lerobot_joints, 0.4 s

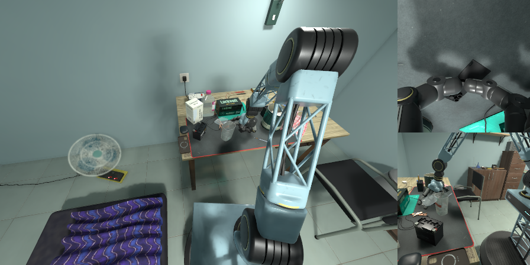R joints 8 33 -1 111 -6 23 -61, 721 -120 759, 20 -9 -98, 54 84 3, 2, tips 0 -15 158, 30 118 162, 0 10 159, -30 120 161. Torso joints 347. Base. Head 2 48. Camera 19 206 1496, 67 2 -74, 3 -100 0
{"j1.pos": 7.9, "j2.pos": 33.3, "j3.pos": -1.4, "j4.pos": 111.2, "j5.pos": -6.0, "j6.pos": 23.5, "j7.pos": -61.1, "grip.pos": 1, "thumb_x.pos": 0.0, "thumb_y.pos": -14.6, "thumb_z.pos": 157.5, "index_x.pos": 30.3, "index_y.pos": 118.4, "index_z.pos": 162.0, "middle_x.pos": 0.0, "middle_y.pos": 10.3, "middle_z.pos": 159.5, "ring_x.pos": -30.3, "ring_y.pos": 119.6, "ring_z.pos": 161.4, "t1.pos": 346.8, "forward.pos": 0.0, "left.pos": 0.0, "turn_left.pos": 0.0, "pan.pos": 1.9, "tilt.pos": 48.1}

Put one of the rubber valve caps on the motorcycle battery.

{"j1.pos": 8.0, "j2.pos": 32.9, "j3.pos": -1.3, "j4.pos": 111.0, "j5.pos": -6.0, "j6.pos": 24.2, "j7.pos": -61.1, "grip.pos": 0, "thumb_x.pos": 0.0, "thumb_y.pos": -11.2, "thumb_z.pos": 156.9, "index_x.pos": 30.3, "index_y.pos": 108.6, "index_z.pos": 169.5, "middle_x.pos": 0.0, "middle_y.pos": 6.6, "middle_z.pos": 158.8, "ring_x.pos": -30.3, "ring_y.pos": 108.0, "ring_z.pos": 169.4, "t1.pos": 346.8, "forward.pos": -0.1, "left.pos": 0.0, "turn_left.pos": 0.0, "pan.pos": 2.0, "tilt.pos": 48.1}
